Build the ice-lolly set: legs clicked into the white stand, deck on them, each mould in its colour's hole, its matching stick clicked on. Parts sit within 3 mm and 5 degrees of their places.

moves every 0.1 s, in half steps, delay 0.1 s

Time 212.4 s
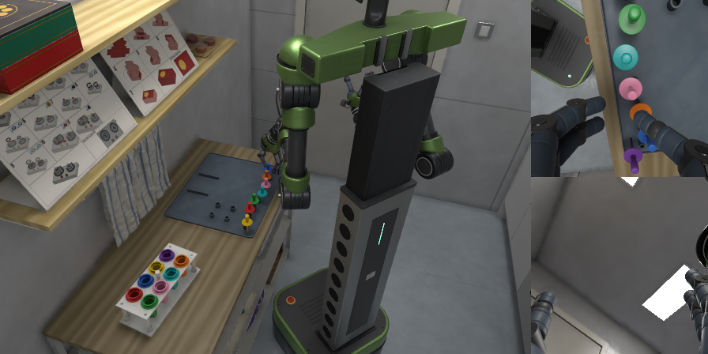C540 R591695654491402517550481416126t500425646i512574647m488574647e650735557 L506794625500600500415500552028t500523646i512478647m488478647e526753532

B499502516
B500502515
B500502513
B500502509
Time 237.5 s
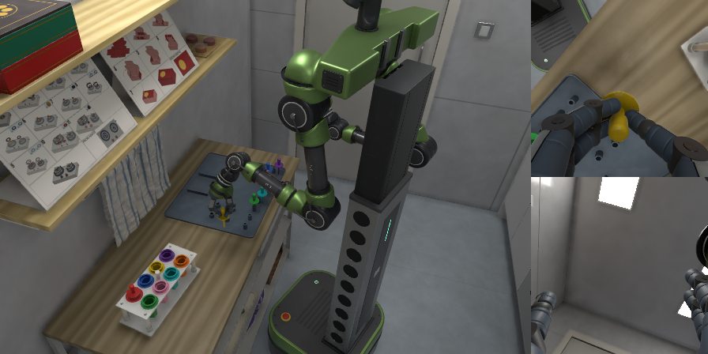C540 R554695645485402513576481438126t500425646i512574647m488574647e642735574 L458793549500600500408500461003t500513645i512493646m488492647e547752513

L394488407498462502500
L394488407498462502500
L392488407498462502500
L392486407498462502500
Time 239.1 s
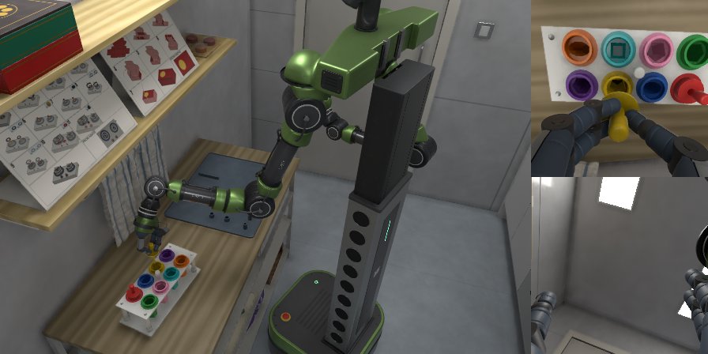C540 R553695645485402513576481438126t500425646i512574647m488574647e642735574 L402788501499600498453498412003t500513645i512493646m488492647e496750522

hold
hold
L504496502
hold
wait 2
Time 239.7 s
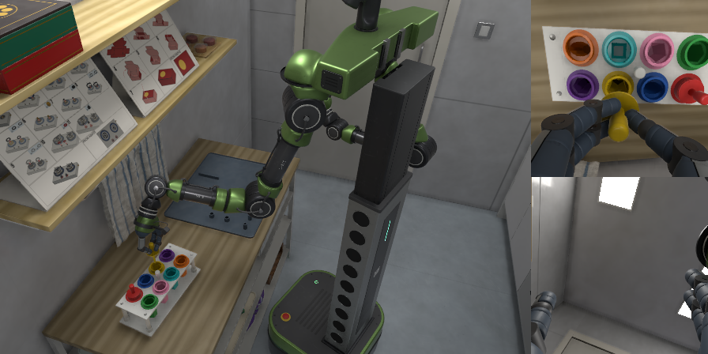C540 R553695645485402513576481438126t500425646i512574647m488574647e642735574 L403788501499600498453498412003t500513645i512493646m488492647e496750522

hold
L502516498500500498500
L502534498
L502556498
L502568500500500498500
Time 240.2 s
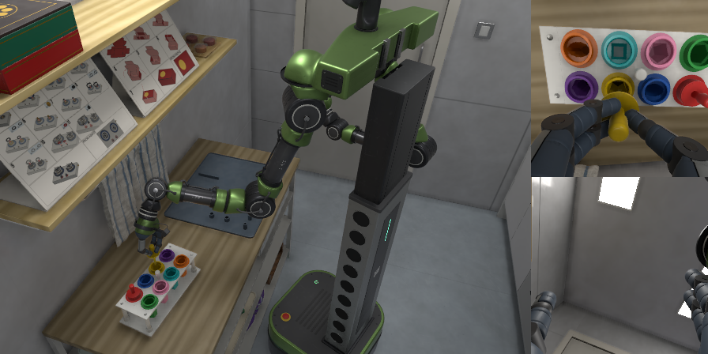C540 R553695645485402513576481438126t500425646i512574647m488574647e642735574 L403793501500600498453498412003t500513645i512493646m488492647e496750522

L502574500
L502570500
L504558500
L504544498
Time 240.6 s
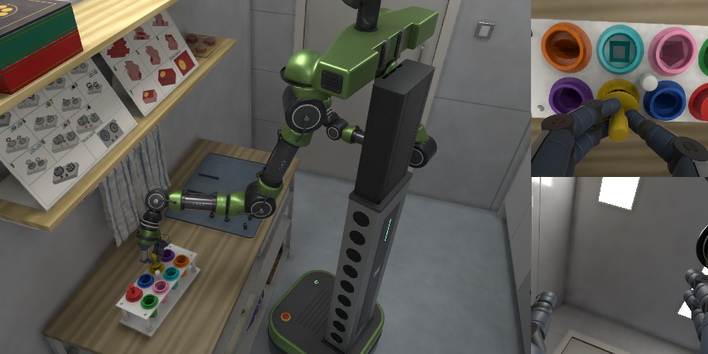C540 R553695645485402513576481438126t500425646i512574647m488574647e642735574 L403804501501600498453499412003t500513645i512493646m488492647e497750522

L506534501
L508528501
L510534501
L512542501
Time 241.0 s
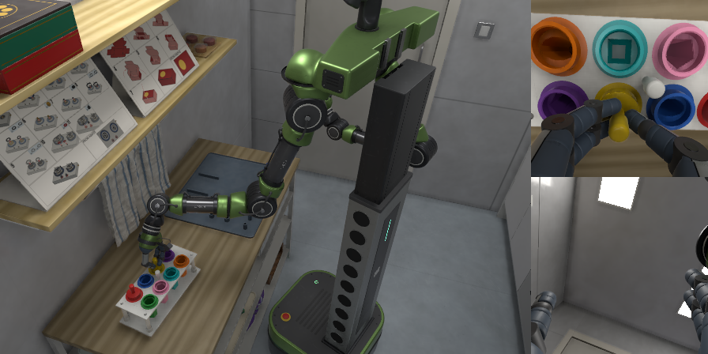C540 R554695645485402513576481438126t500425646i512574647m488574647e642735574 L403807501499600498453498412003t500513645i512493646m488493646e497750522

L512544501
hold
hold
L506520499
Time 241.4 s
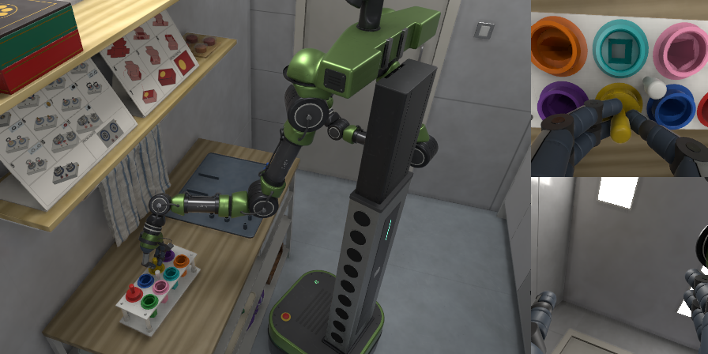C540 R555695645486402513576481438126t500425646i512574647m488574647e642735574 L403808501498600497452496412003t500514645i512494645m488493645e498750522

L502500498t500498500i500500501
L500496498t500499500i500500501
Lt500501500i500499500m500499500
L502496500t500503500i500498500m500498500
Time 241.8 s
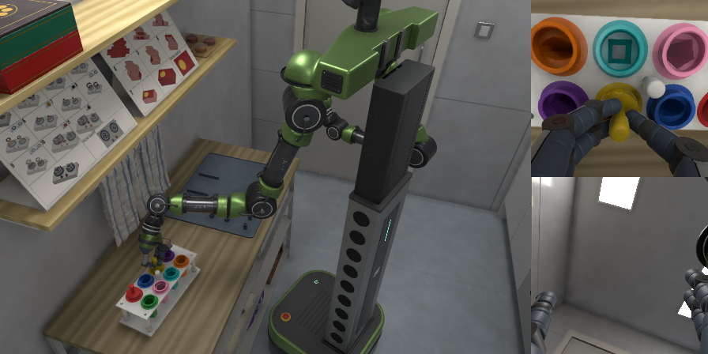C540 R553695645485402513576481438126t500425646i512574647m488574647e642735574 L403807501500600498452498412003t500513645i512493646m488493646e497750522

Lt500504500i500497499m500496499
Lt500505500i500495500m500495500
Lt500504500i500490500m500490500
Li500491501
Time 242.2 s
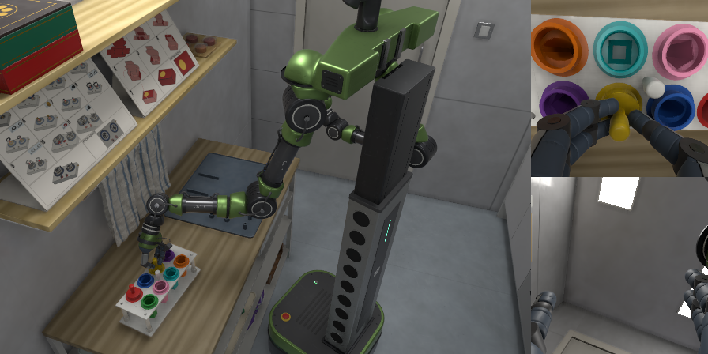C540 R553695645485402513576481438126t500425646i512574647m488574647e642735574 L403807501500600498453499412013t500519645i512488646m488488646e497750522

Lm500494501
Li500496501m500497501
hold
L504498500
L504496500t500500501
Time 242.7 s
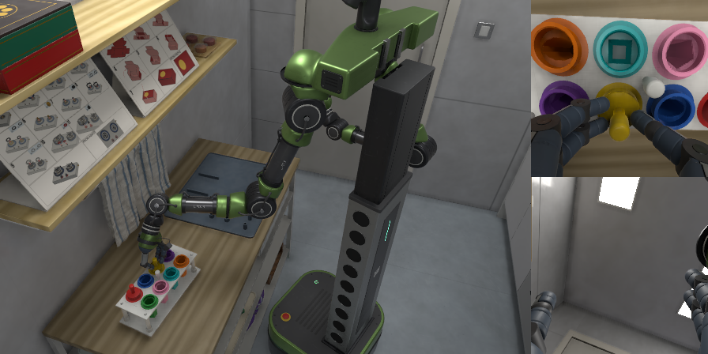C540 R553695645485402513576481438126t500425646i512574647m488574647e642735574 L403807501500600498453499412021t500520645i512481647m488482647e497750522

L504494502
L502488502
L502468500
L502444502t500503500i500497500m500496500
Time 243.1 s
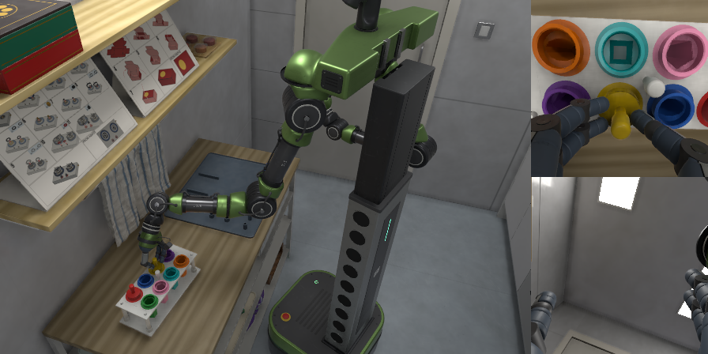C540 R553695645485402513576481438126t500425646i512574647m488574647e642735574 L403806501501600498453499412021t500520646i512481647m488482647e497750522

L507420509500504500500
L517412524500508500500m500497500
L536428551500514500500
L553456579502522500500
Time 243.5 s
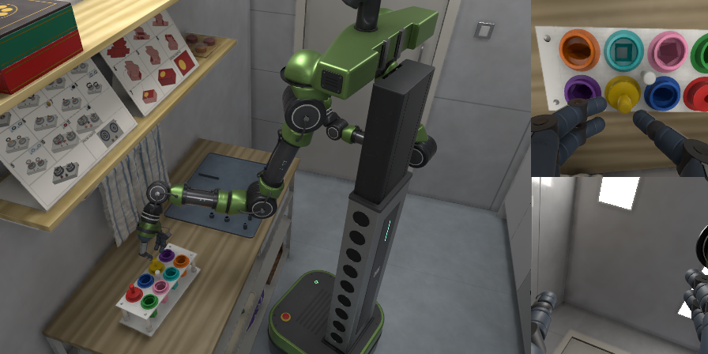C540 R553695645485402513576481438126t500425646i512574647m488574647e642735574 L404793504500600498450499413027t500523646i512479647m488478647e498750523

L567484600502528500500
L576502612500532498500
L577510616500532498500
L579514618500534498500
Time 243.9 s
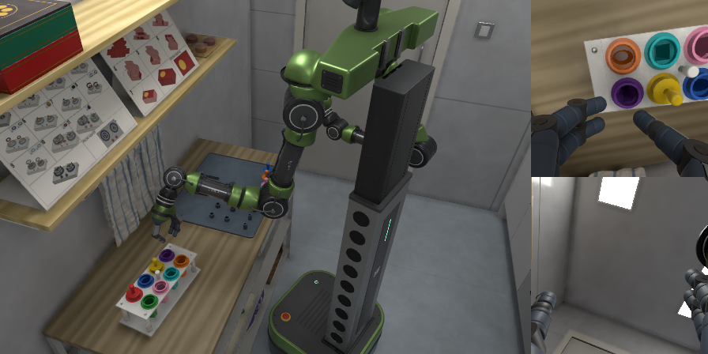C540 R553695645485402513576481438126t500425646i512574647m488574647e642735574 L415790520500600498437499422027t500523646i512478647m488478647e508753526

L577514616502534500500
L577514616502534500500
L577514616502532498500
L577514618502532498500
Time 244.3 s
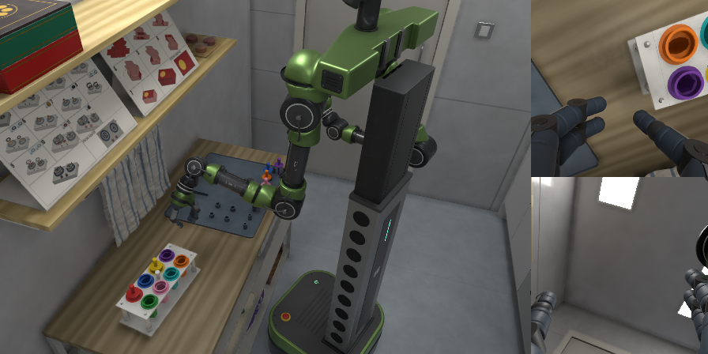C540 R553695645485402513576481438126t500425646i512574647m488574647e642735574 L428793540500600498423499437027t500523646i512478647m488478647e521755526

L577514618502534498500
L577514616502534498500
L577514616502534498500
L577514616502532498500
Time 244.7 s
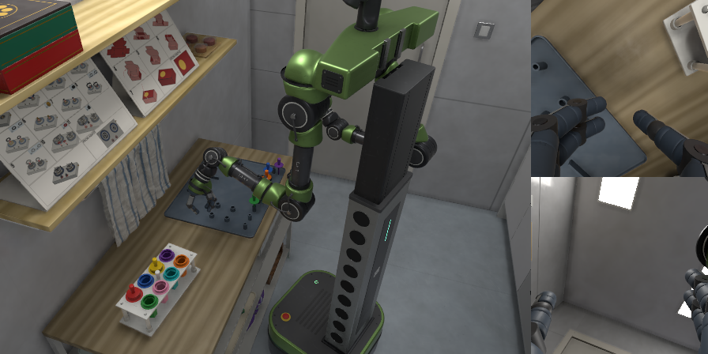C540 R554695645485402513576481438126t500425646i512574647m488574647e642735574 L441795560500600498412499453027t500523646i512478647m488478647e527755524

L577514618502534500500
L575514618502534500500
L575514618502534498500
L575514618502532498500
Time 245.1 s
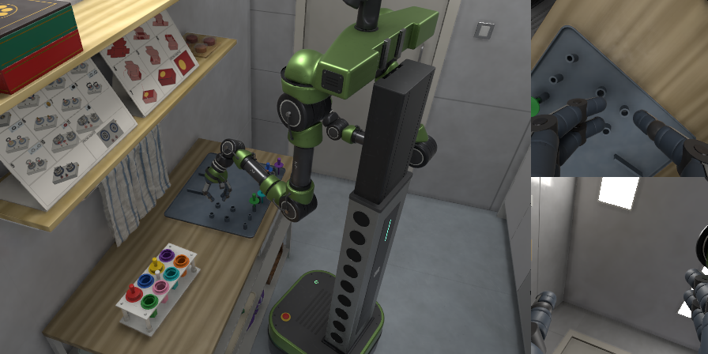C540 R554695645485402513576481438126t500425646i512574647m488574647e642735574 L456798583500600498403499474027t500523646i512478647m488478647e528755523

L577514618502532498500
L577514618502534498500
L577514618502534498500
L575514618502534498500
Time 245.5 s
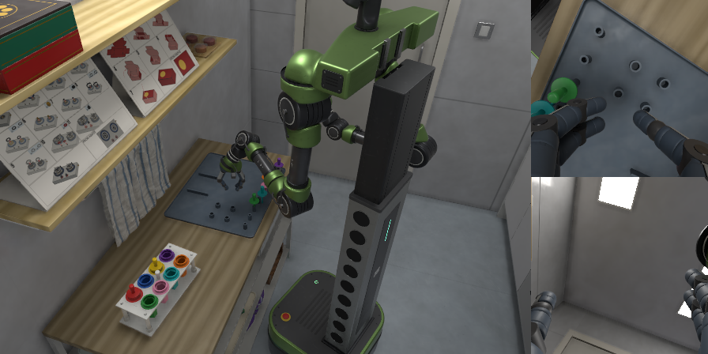C540 R554695645485402513576481438126t500425646i512574647m488574647e642735574 L467800600500600499400500491027t500523646i512478647m488478647e526755527

L575514618502532498500
L575514618502534498500
L575512616502534498500
L577512616502534500500
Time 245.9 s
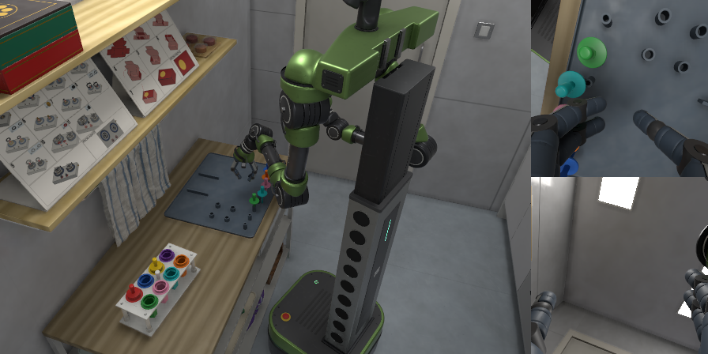C540 R554695645485402513576481438126t500425646i512574647m488574647e642735574 L480803621500600499401500511027t500523646i512478647m488478647e524754536

L577512616502532500500
L577512616502532500500
L575512616502532498500
L574512611502532498500
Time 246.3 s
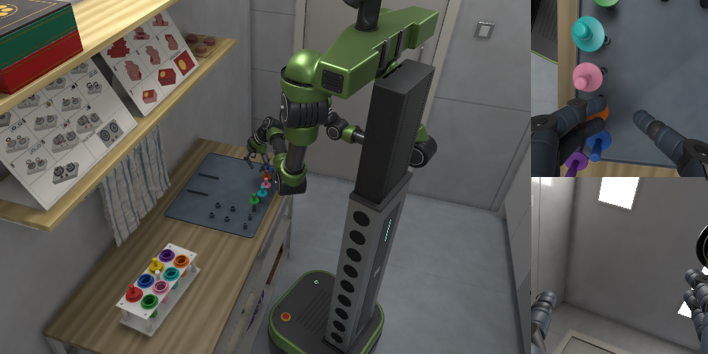C540 R554695645485402513576481438126t500425646i512574647m488574647e642735574 L493805641500600499405500530027t500523646i512478647m488478647e523752549

L563510594502528498500
L550508572502522498500
L529504542500514500500
hold
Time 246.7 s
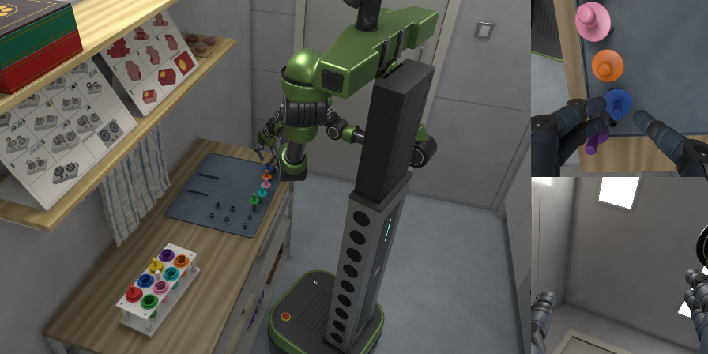C540 R554695645485402513576481438126t500425646i512574647m488574647e642735574 L503807657500600499410501545027t500523646i512478647m488478647e525747562

hold
hold
hold
hold
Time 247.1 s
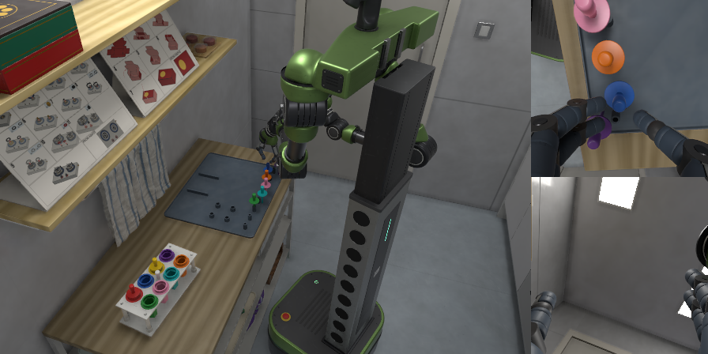C540 R554695645485402513576481438126t500425646i512574647m488574647e642735574 L504807658500600499411500546027t500523646i512478647m488478647e525746565

hold
L498500496
hold
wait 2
L498516500502500498500
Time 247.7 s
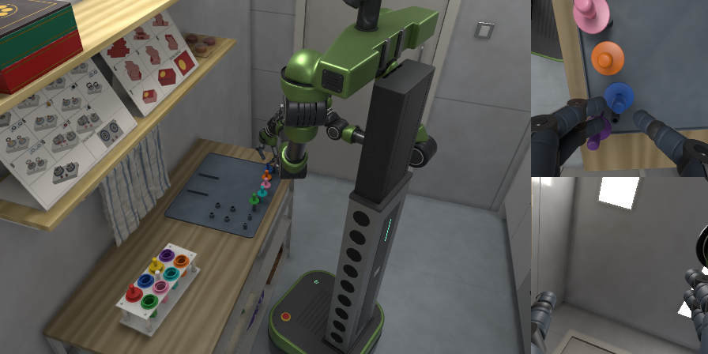C540 R554695645485402513576481438126t500425646i512574647m488574647e642735574 L504807658500600499411500546027t500523646i512478647m488478647e525746564

L498534502t500499500i500501500
L498552502502502500500t500497499i500502499m500502499
L498554500502502500500t500498500i500503500m500503500
L500548498t500497499i500502499m500502499
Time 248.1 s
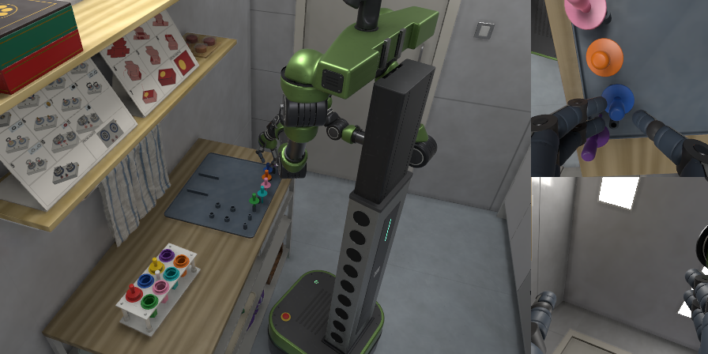C540 R554695645485402513576481438126t500425646i512574647m488574647e642735574 L504813659500600500412500547025t500521645i512479647m488479646e525746565

L500536498m500501500
L500520498t500499500i500501500m500501500
L500508498
Lt500501501i500500501
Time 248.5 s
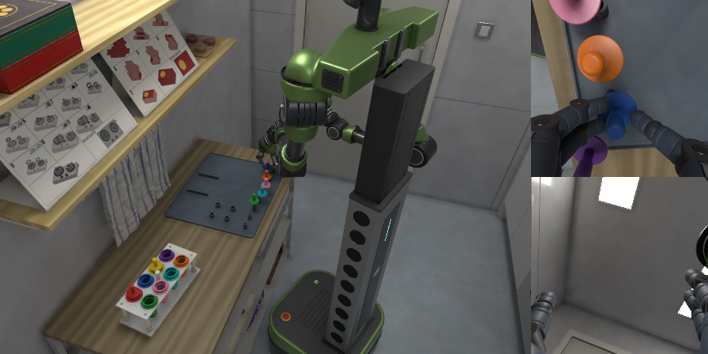C540 R554695645485402513576481438126t500425646i512574647m488574647e642735574 L504820658501600500412500547021t500519645i512481646m488481646e525745566

Lt500497500i500503500m500503500
Lt500495500i500505500m500504500
Li500505500
Lt500495500i500505500m500504500
Lt500495500i500505500m500504500
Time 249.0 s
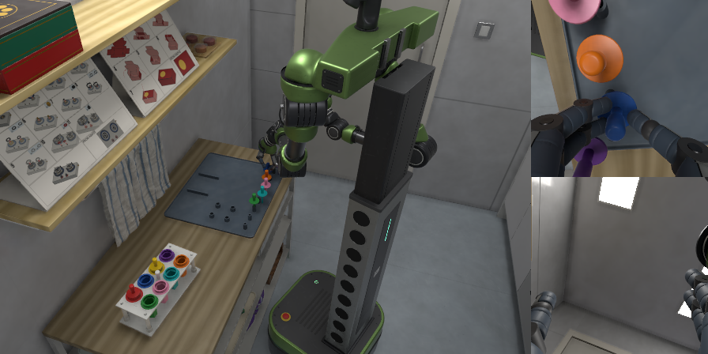C540 R554695645485402513576481438126t500425646i512574647m488574647e642735574 L504820659501600500412500547013t500515645i512485647m488484646e525745566

Lt500495500i500505500m500504500
Lt500495500i500505500m500504500
Lt500495500i500505500m500504500
Lt500500499i500506500m500504500
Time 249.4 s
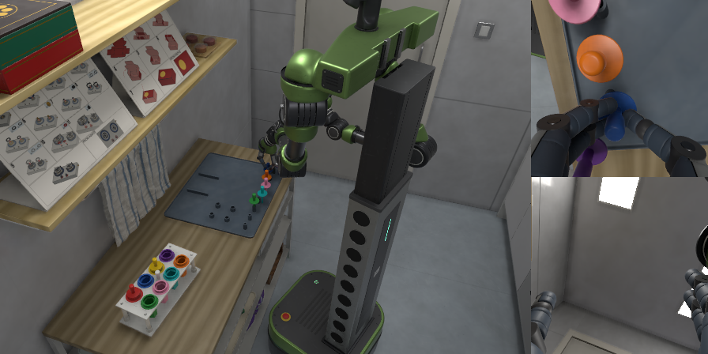C540 R554695645485402513576481438126t500425646i512574647m488574647e642735574 L504820659501600500412500547005t500511646i512490647m488488646e525745566

Lt500498499i500502499m500501500
L500500498m500501499
Lt500496499
hold
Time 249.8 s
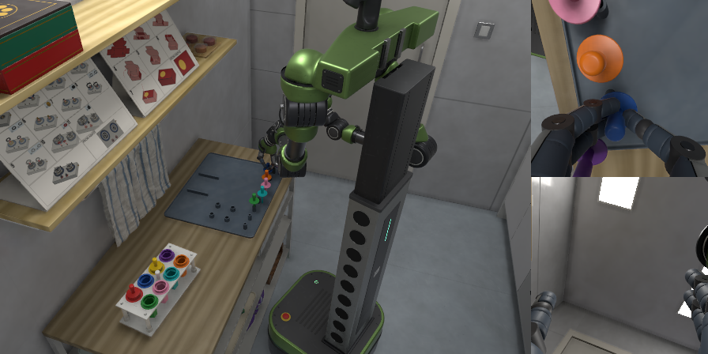C540 R554695645485402513576481438126t500425646i512574647m488574647e642735574 L504820659501600500412500547003t500510646i512492647m488489647e525745566

hold
L500474498
L500446498
L497408494500498500500
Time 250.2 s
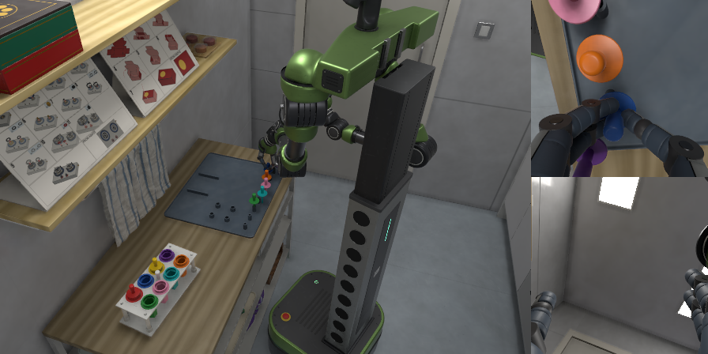C540 R554695645485402513576481438126t500425646i512574647m488574647e642735574 L504819659501600500412500547003t500509645i512491647m488488646e525745566

L492388483500496500500
L482378468500490500500
L472380450500486500500
L460394431500480500500
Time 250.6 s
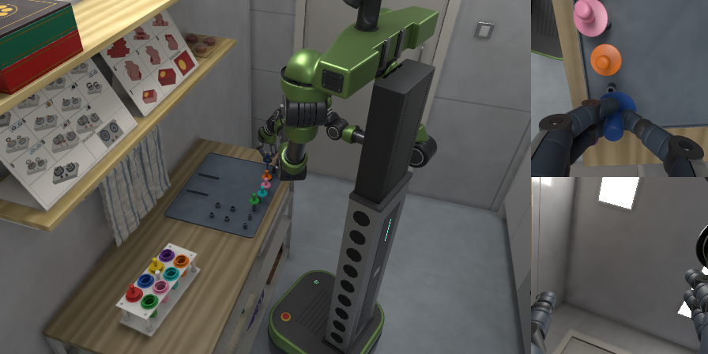C540 R554695645485402513576481438126t500425646i512574647m488574647e642735574 L502802657500600501411500545003t500509645i512491647m488488646e525747562

L450412414498476500500
L439434400498472500500
L434452392498468500500
L431470385500466500500
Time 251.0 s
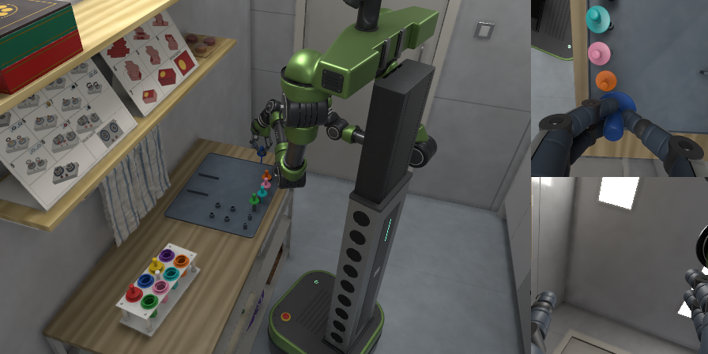C540 R554695645485402513576481438126t500425646i512574647m488574647e642735574 L494786644500600501406500533003t500509645i512491647m488488646e523750554

L429482383500466500500
L427490381498466500500
L427492383498466500500
L429492383498464500500
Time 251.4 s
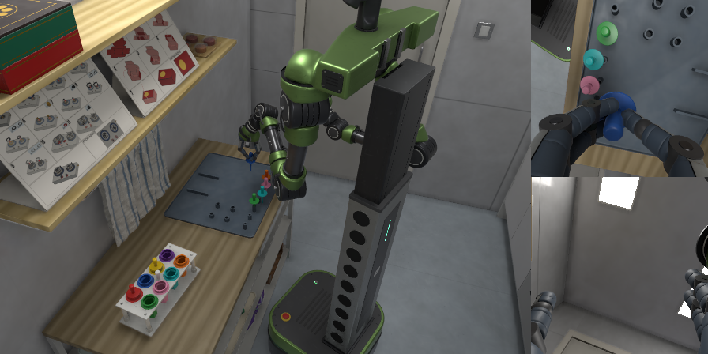C540 R554695645485402513576481438126t500425646i512574647m488574647e642735574 L482782624501600502401500514003t500509645i512491647m488488646e522753542

L429494383500466500500
L429494383500466500500
L429494383498466500500
L429492383498466500500
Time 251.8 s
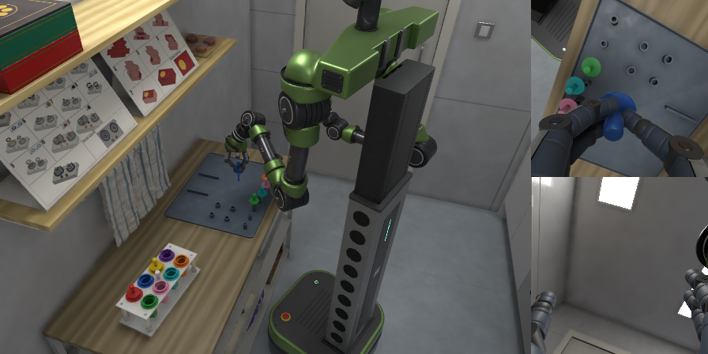C540 R554695645485402513576481438126t500425646i512574647m488574647e642735574 L470780605501600502400501493003t500509645i512491647m488488646e523755532

L429492383498466500500
L429494383500466500500
L429494385500464502500
L429494385498464502500
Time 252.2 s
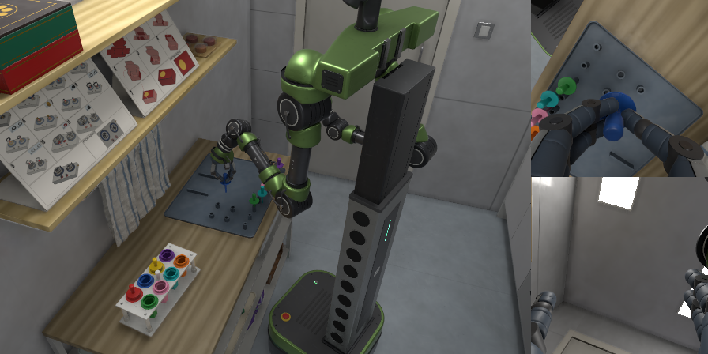C540 R554695645485402513576481438126t500425646i512574647m488574647e642735574 L458779585502600502404502473003t500509645i512491647m488488646e525755527

L429492385498466500500
L427492385498466500500
L427492385500466500500
L427492385498466502500
